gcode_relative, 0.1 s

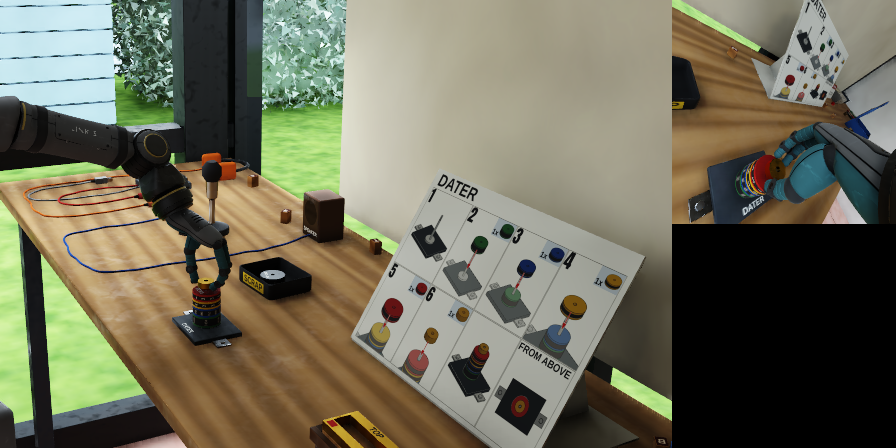R 468 -177 886, 0 0 -100, 29 -96 0, 27, tips 11 19 105, 21 58 105, 5 58 105. Base. Camera -360 -1284 1459, 67 67 -33, 71 -70 4

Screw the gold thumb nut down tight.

G91 G1 X-0.3 Y0.6 Z-0.2 A0.2 B0.1 C9.9 S32.5
